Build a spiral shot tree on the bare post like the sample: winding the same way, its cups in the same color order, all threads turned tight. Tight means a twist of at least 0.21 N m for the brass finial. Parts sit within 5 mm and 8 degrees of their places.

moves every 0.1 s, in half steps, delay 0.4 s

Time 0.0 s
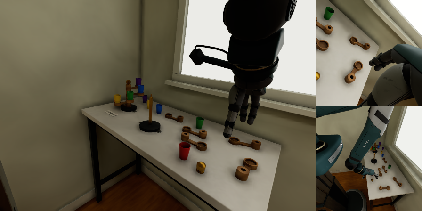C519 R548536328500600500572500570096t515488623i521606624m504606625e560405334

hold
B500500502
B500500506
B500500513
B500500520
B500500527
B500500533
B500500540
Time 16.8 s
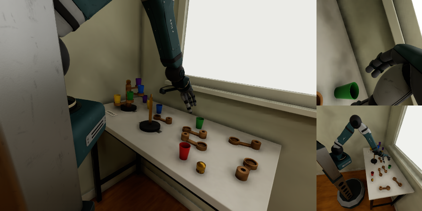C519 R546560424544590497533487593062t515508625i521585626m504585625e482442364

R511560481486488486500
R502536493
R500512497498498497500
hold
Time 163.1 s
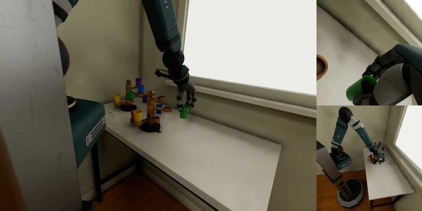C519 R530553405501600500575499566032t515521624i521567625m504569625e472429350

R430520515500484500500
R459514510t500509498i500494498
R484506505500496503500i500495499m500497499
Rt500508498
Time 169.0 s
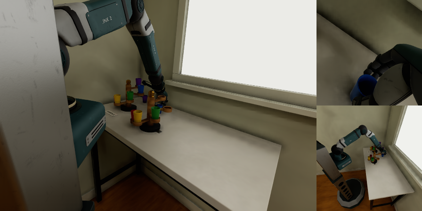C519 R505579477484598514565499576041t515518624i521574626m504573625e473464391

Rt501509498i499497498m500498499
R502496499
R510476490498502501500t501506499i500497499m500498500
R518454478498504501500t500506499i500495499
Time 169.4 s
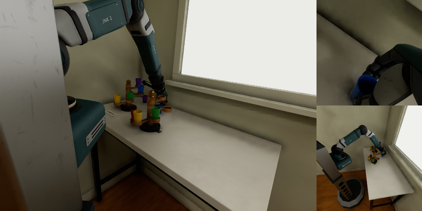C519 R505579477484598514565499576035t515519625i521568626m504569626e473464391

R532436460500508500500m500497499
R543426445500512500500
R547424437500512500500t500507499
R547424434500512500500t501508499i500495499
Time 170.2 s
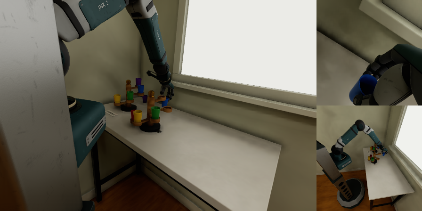C519 R514562466485598515571499571033t515521624i521569625m504570625e473450380

R501470428500508500500
R492476409500508500500t500507499i500496499m501497499
R476488399500508500500
R467502401498508501500t500508499i500495499
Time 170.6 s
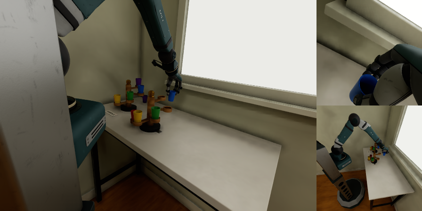C519 R522549451487598517577500564033t515522624i521569625m504570625e472439368

R467514419t501509499i500494499
R473518440498502501500t501511498m500496499
R485514468
R494506489
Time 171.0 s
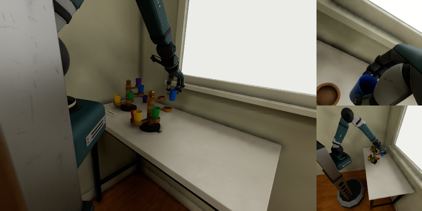C519 R520544434488598518581499559033t515521624i521568625m504569625e467430356

hold
R500500500500500500500
hold
hold
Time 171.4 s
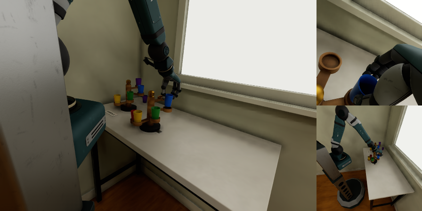C519 R514546421488598518582499557033t515521624i522568625m504569625e464427350

R503512500
R504522499
R504522499
R503514500
R500508500
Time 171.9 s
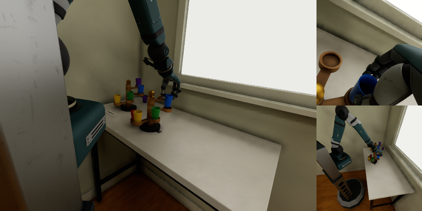C519 R514547420488598518582500557032t515522624i522568625m504569625e464427350

hold
hold
Rt501508499i499495499m500497499
R502500499t500503500i500498500m500499500
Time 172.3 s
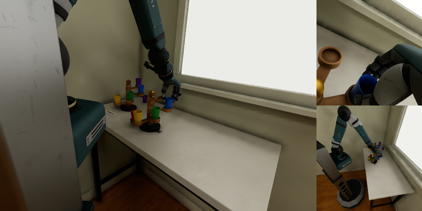C519 R515551420489598517582500557032t515522624i522568625m504569625e466428353

Rt500499500i500501500m500501500
R500500500t500497500i500503500m500504500
R500498500t500495500i500505500m500506500
R500494500t500485500i500517500m500515500
R500478500t500489500i500515500
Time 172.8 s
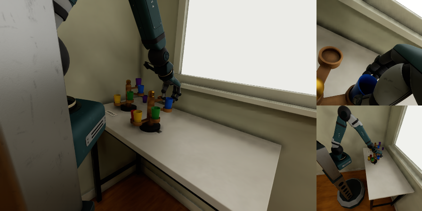C519 R515551420489598517582500557034t515520624i522569626m504569625e466428353

R498462501t500494500i500510500
R494454515498498501500t500499500
R486456534498494504500
R476462563497490505500
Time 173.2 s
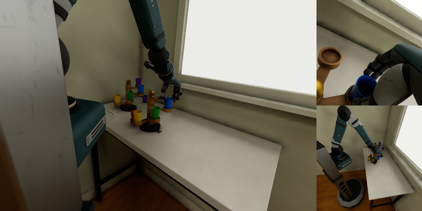C519 R515550420488598517582500557054t515511625i522580626m504580625e466428352

R468470585497486505500
R462474597497484505500
R459474599495486507500
R459474599495488507500
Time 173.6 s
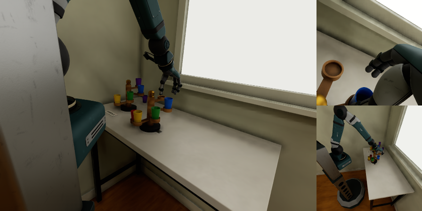C519 R513541425486598516581502559063t515508624i522586626m504586625e462426349

R459478599497488505500
R459482596497488505500
R460484591497490505500
R467488577497492505500
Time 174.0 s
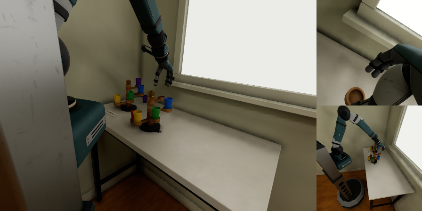C519 R505535444480597511574508567063t515508624i522586626m504586625e461428355

R472492568498494504500
R469494576498494504500
R461498590495492504500
R460504598494492505500
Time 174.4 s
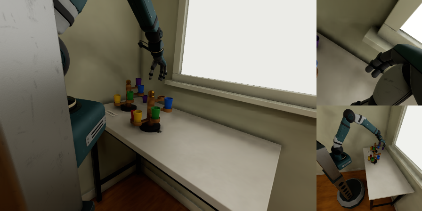C519 R497531464476597505568513573063t515508624i522586626m504586625e461433366

R459510599495492504500
R459516599495492504500
R461520595495494504500
R468518582497496502500
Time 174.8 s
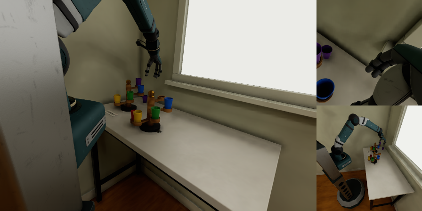C519 R489530480473596500563518575063t515508624i522586626m504586625e461441377

R474512564498498501500
R485504535
R493502513500500500500
hold
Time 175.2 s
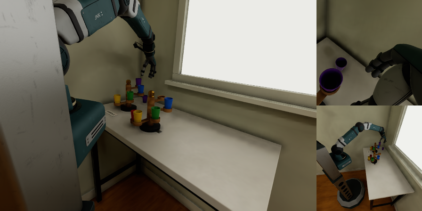C519 R481534500470595494559523578063t515508624i522586626m504586625e460459393

hold
B501500500
B510500500
B525500500
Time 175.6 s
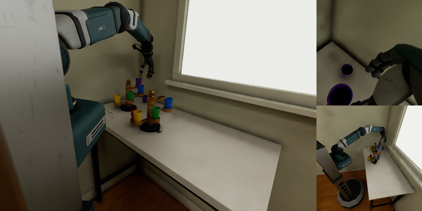C519 R478535506469595493558525578063t515508624i522586626m504586625e460472399

R501502504500500500500 B539500499
B546500499
B543500499
B531500500
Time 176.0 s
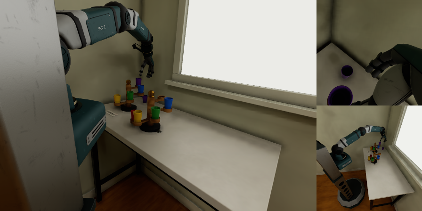C519 R478534508469595493558524578063t515508624i522586626m504586625e460472401

B514500500
hold
hold
hold
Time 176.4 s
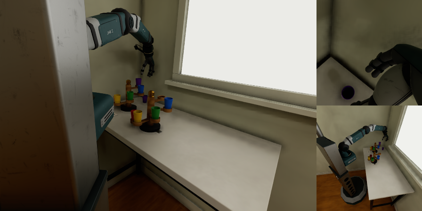C519 R478536527469595493558525578063t515508624i522586626m504586625e460472418

R500504503
hold
hold
hold
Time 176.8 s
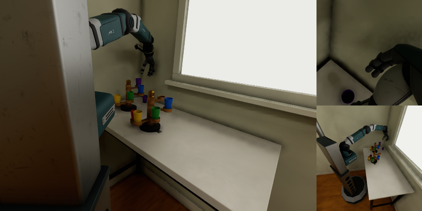C519 R478535528469595493558524578063t515508624i522586626m504586625e460472422

hold
R500528500
R500560500
R498584501
R498596501
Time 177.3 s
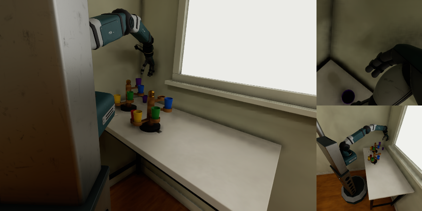C519 R478535529469595493558524578063t515508624i522586626m504586625e460472421

R498600501
R500598500
R500584500
R500562500
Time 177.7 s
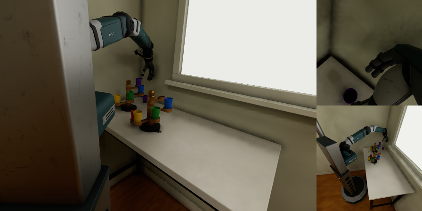C519 R478546529469595493558525578063t515508624i522586626m504586625e460475423

R500534500
hold
hold
hold
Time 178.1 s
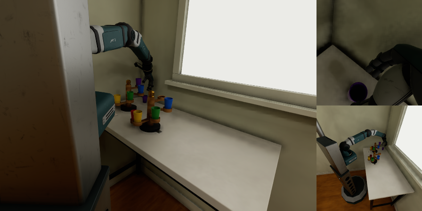C519 R478566529469595493558525578063t515508624i522586626m504586625e460484425

hold
R500514500t500505500i499497499m500495500
R500530500
R500538500t500505500i500496500m500495500
R502536499t500504500i500495500m500495500
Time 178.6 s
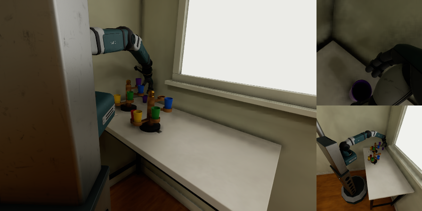C519 R478570529469595493558524578063t515508624i522586626m504586625e461486426

R502524499t500504500i500495500m500495500
R500516500t500504500i500495500m500495500
Rt500504500i500495500m500495500
R500502500t500504500i500495500m500495500
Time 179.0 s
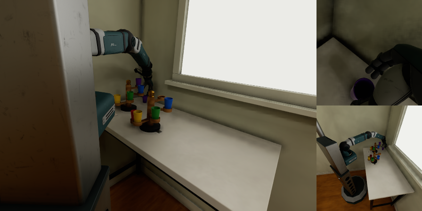C519 R478575529469595493558524578055t515512625i521582625m504581625e461490427

Rt500504500i500495500m500495500
Rt500504500i500495500m500495500
Rt499500500i500496500m499500500
Rt500499500i500495500m500501500
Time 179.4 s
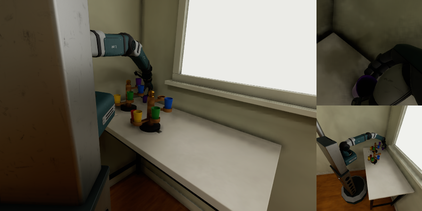C519 R478579529469595493558524578044t515516625i521576625m504575625e461492427

Ri500495500
R502496499t500504500i500499500m500499500
R502482493t501509498i500499499m500497499
R506466482t500508499
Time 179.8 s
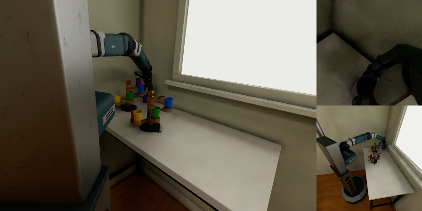C519 R478579529469595493558524578037t515519625i521570625m504571626e461492427

R513456464500504500500i500497499m500497499
R516450446500506500500t500505499i500496499m500496499
R521444430500506500500t500507499i500495499
R526440420500506500500t500508499
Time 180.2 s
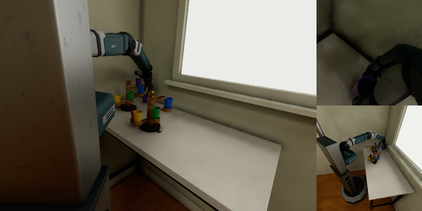C519 R478578528469595493558524578035t515520625i521569625m504572625e461490427

R528442416498508501500t500509499i500495499m500496499
R528446414498510501500t500510498i499494499m500495499
R530450410498510501500t500510498
R530450410497510500500
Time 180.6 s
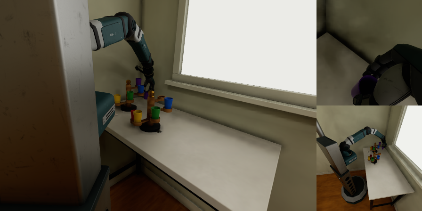C519 R482567518469595495560524576034t515521624i521568625m504571625e462471421

R530450410497510500500
R532452408497510500500
R532452408498512501500
R533452410498514501500
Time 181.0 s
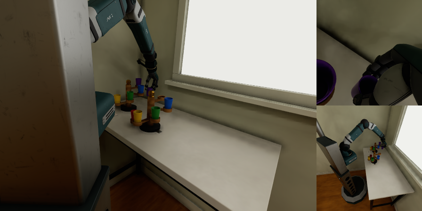C519 R488556500469595498566524572033t515522624i521568625m504571625e463452408

R532452408498514501500
R532456408497514500500
R534464404497514500500
R535476403500516500500
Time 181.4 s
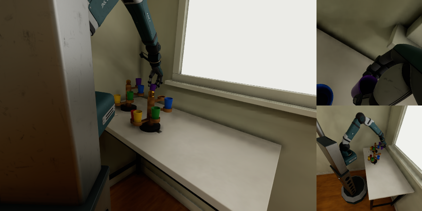C519 R494546481469595500571524566033t515522624i521568625m504571625e463438394

R534494404500518500500
R530510412498516501500
R526520436497512500500
R517522461498508501500
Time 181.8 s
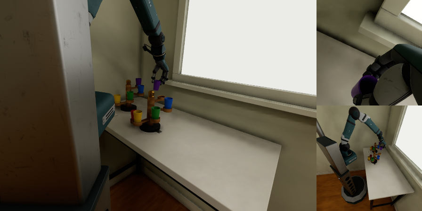C519 R500537462469595503578524558033t515522624i521568625m504571625e461428379

R509514480
hold
hold
Rt499510499
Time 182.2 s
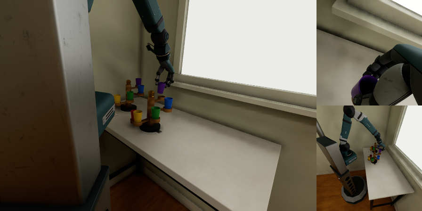C519 R506537444469595507584524549033t515522624i521568625m504571625e459425370

hold
hold
R498510501499476486500
R496520501497456474500
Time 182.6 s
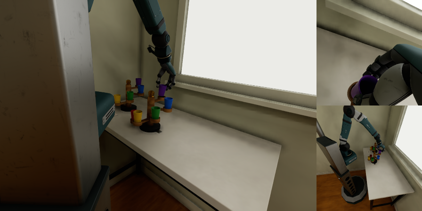C519 R507539442469595507585524547033t515522624i521568625m504571625e460425369

R496522501499466480500
R498516501
hold
R500502500500500500500
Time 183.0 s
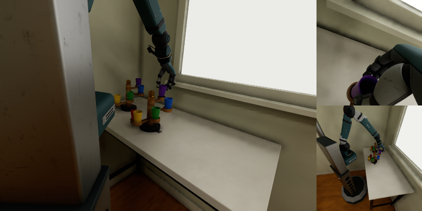C519 R507540442472596505582521552033t515521625i521568625m504571625e460425370

hold
hold
Rt500508498i500496499m501497499
R500500500t500503500i500499500m500499500
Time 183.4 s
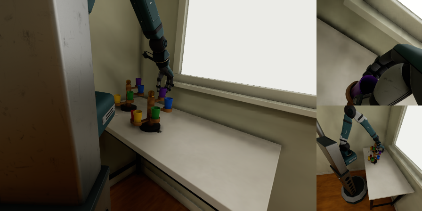C519 R507543442481598501575514564032t515521625i521567625m504570625e461425371

Rt500499500i500501500m500501500
R500498500t500497500i500503500m500503500
Rt500495500i500505500m500505500
R500494500t500485499i500518500m500515500
R500478500t500489499i500515500m500512500
R500460500
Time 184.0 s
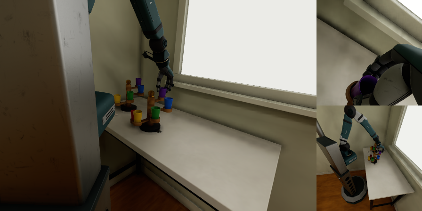C519 R507543442481598501575515564035t515520625i521568625m504571625e461425371

R503452495t501499500
R509452485500500497500
R519450462501502494500
R530448441501504492500
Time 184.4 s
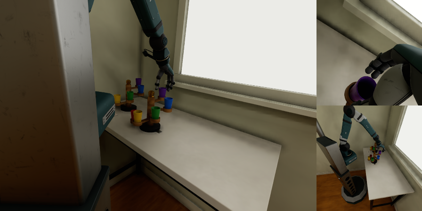C519 R507540442481598501575514564061t514508624i521584625m504584625e460425370

R537446427500506490500
R538450426498506488500
R536460436498504491500
R532468441498504491500
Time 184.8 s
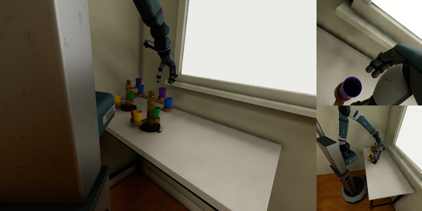C519 R510530437483599501576512563063t515508624i521585625m504585625e455422362

R538470432497508490500
R542470421497510490500
R539482423497508490500
R534496440497506490500
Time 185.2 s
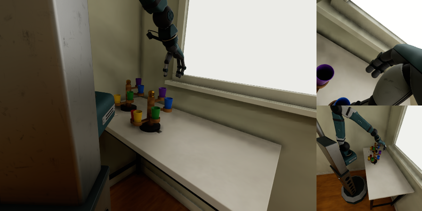C519 R518520423491600502580506560062t515508624i521585625m504585625e448419351

R521504465498504494500
R509502485
R503500495
hold
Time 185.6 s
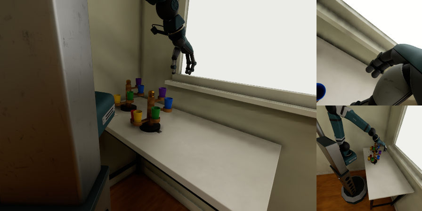C519 R525515408499600501583501555062t515508624i521585625m504585625e442419346

hold
hold
hold
hold
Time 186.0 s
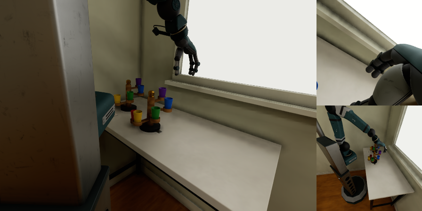C519 R527516405500600500584500554062t515508624i521585625m504585625e441419345

hold
hold
hold
hold
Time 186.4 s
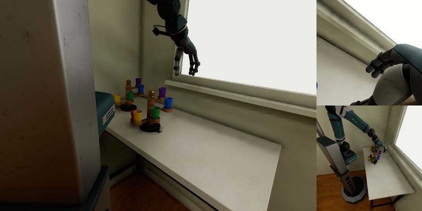C519 R527516405500600500584500554062t515508624i521585625m504585625e441419345

hold
hold
hold
hold
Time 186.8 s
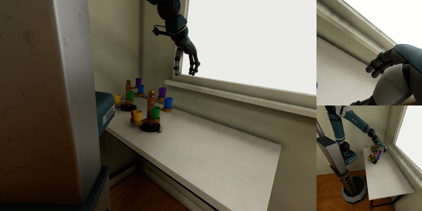C519 R528516405500600500584500554062t515508624i521585625m504585625e441419345

done
